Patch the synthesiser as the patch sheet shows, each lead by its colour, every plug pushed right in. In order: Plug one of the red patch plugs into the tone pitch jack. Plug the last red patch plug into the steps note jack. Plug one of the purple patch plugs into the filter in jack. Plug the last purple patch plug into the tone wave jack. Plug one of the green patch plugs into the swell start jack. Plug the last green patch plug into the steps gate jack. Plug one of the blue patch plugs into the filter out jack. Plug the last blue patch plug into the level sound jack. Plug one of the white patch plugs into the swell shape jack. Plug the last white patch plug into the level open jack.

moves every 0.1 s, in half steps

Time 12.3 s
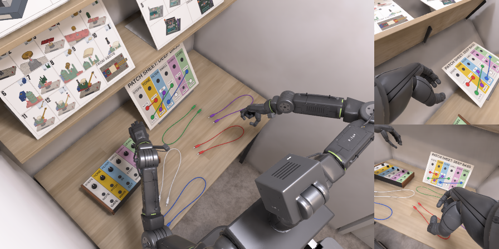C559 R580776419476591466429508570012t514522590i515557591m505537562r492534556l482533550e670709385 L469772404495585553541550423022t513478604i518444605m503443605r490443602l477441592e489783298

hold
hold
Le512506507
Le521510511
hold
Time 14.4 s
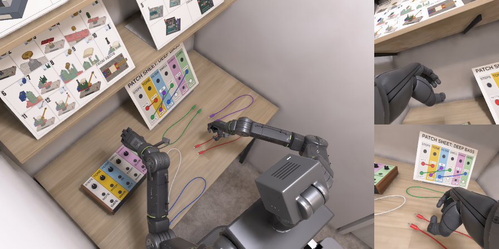C559 R545817423465591479452501588012t514522590i515557591m505537562r492534556l482533550e644771387 L461767398481574565581549467022t513478604i518443605m503443605r490443602l477441592e492786296

R472628505502506505500
R479612508499504508500
R485594511496502509500
R491570511496502509500
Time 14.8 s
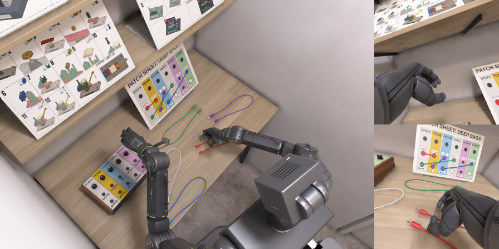C559 R541835425460589478454501589012t514522590i515557591m505537562r492534556l482533550e637779382 L461767398481574565581549467022t513478604i518443605m503443605r490443602l477441592e492785296

R495548511499502508500
R498526506
R499512502501500503500
hold
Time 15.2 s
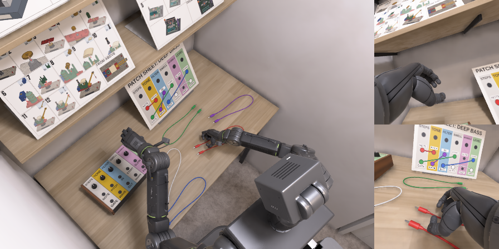C559 R541839426458588478454500589012t514522590i515557591m505537562r492534556l482533550e635781381 L461767398481574565581549467022t513478604i518443605m503443605r490443602l477441592e492785296

hold
hold
R493504497
R484512497
R468522497500498500500
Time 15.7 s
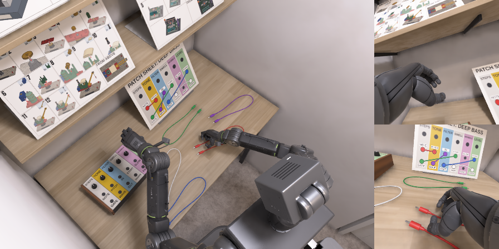C559 R539841426457588478454500589012t514522590i515557591m505537562r492534556l482533550e634782381 L461767398481574565581549467022t513478604i518443605m503443605r490443602l477441592e492785296

R460530496500496500500
R460528496
R468524497
R479514498
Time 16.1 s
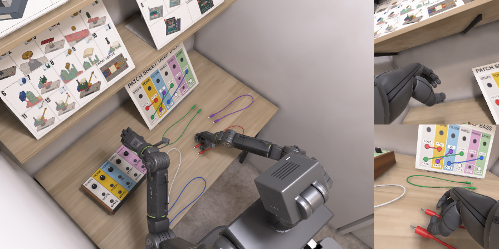C559 R533846426458588477452500588012t514522590i515557591m505537562r492534556l482533550e626784381 L460767398481574565581549467022t513478604i518443605m503443605r490443602l477441592e492785296

R492506499501500498500
hold
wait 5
R500498500
hold
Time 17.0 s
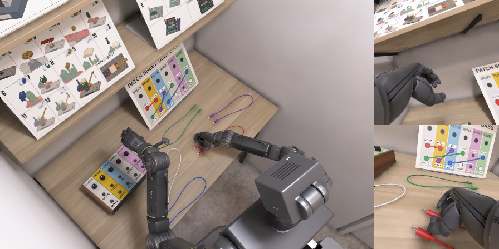C559 R533846426459588477452500588012t514522590i515557591m505537562r492534556l482533550e625784381 L461767398481574565581549467022t513478604i518443605m503443605r490443602l477441592e492785296

hold
hold
R502500496
R502502496
R502506496
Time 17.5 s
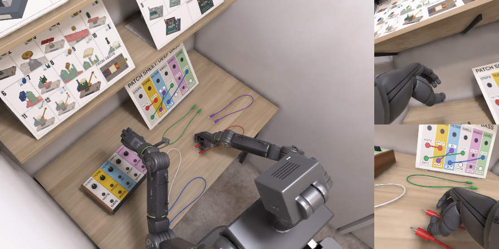C559 R533846426459588477452500588012t514522590i515557591m505537562r492534556l482533550e625784381 L461767398481574565581549467022t513478604i518443605m503443605r490443602l477441592e492785296

R501508498
R501510498
R499510497
R499510497
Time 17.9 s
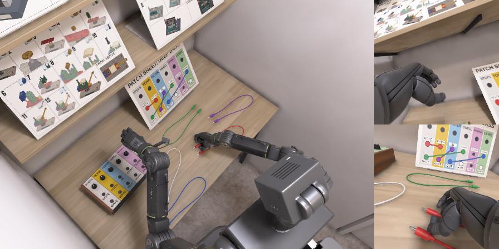C559 R533848426459588477452500588012t514522590i515557591m505537562r492534556l482533550e624784381 L461767398481574565581549467022t513478604i518443605m503443605r490443602l477441592e492785296

R500512496
R502512496
R501498498
hold
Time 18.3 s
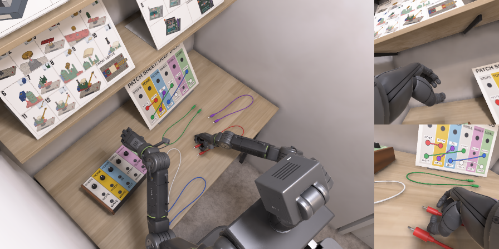C559 R533849426459588477452500588012t515522590i515557591m505537562r492534556l482533550e623784381 L461767398481574565581549467022t513478604i518443605m503443605r490443602l477441592e492785296

Ri499500501
Rt499500501
hold
hold
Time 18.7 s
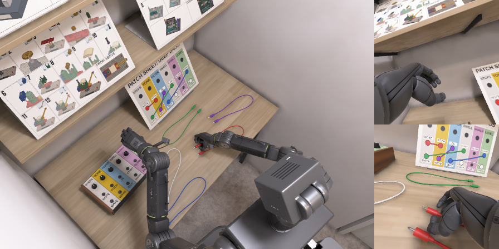C559 R533849427459588477452500588012t514522591i514557591m505537562r492534556l482533550e623784381 L461767398481574565581549467022t513478604i518443605m503443605r490443602l477441592e492785296

hold
hold
hold
R502500496t500501500i500499500
R502500494t500505500i500495500
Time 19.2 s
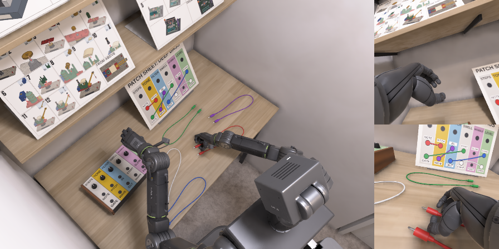C559 R533849426459588477452500588012t514522591i514557592m505537562r492534556l482533550e624784381 L461767398481574565581549467022t513478604i518443605m503443605r490443602l477441592e492785296

hold
R502500494i501495500
Ri501495500
Ri501495500
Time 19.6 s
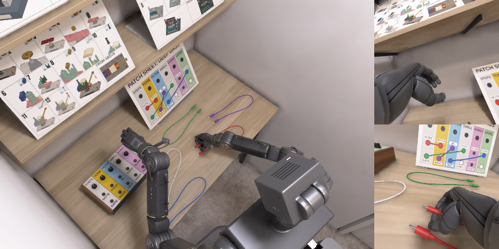C559 R533849426459588477452501588004t515527591i515551592m505537562r492534556l482533550e624785381 L461767398481574565581549467022t513478604i518443605m503443605r490443602l477441592e492785296

Rt500501500i501495500
Rt500498500i500499500
Rt501506497i501493496m500500499r500500498l500500499
Rt501514492i502487491m500500497l500500498
